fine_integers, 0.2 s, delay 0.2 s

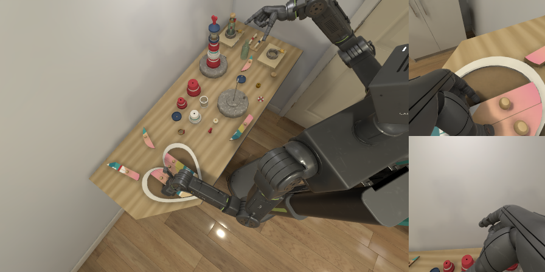R 556 -16 1268, -12 77 -62, 97 21 7, 61, tips 13 -11 103, 13 89 104, 5 37 63, -9 33 58, -18 33 52. L 263 573 863, 52 2 -85, 48 -84 27, 24, tips 12 -14 105, 12 -64 105, 5 -37 62, -8 -34 56, -18 -33 50. Base. Camera 80 424 1792, 32 -13 -94, -45 -89 -3
55563,-1588,126837,-14578,-18729,-7832,6067,1272,-1060,10322,1309,8883,10392,535,3651,6314,-892,3332,5831,-1831,3291,5182,26318,57322,86293,27742,8402,7930,2379,1221,-1412,10465,1245,-6428,10520,518,-3674,6231,-829,-3351,5577,-1759,-3317,4962,0,0,0

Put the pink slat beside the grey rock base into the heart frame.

55566,-1594,126834,-14576,-18723,-7830,6113,1252,-1034,10329,1341,8901,10425,538,3646,6297,-856,3363,5568,-1818,3315,5051,26180,57471,89624,27724,7736,9539,2352,1212,-1426,10466,1209,-6430,10491,517,-3701,6174,-835,-3343,5578,-1733,-3320,4966,4,4,-1
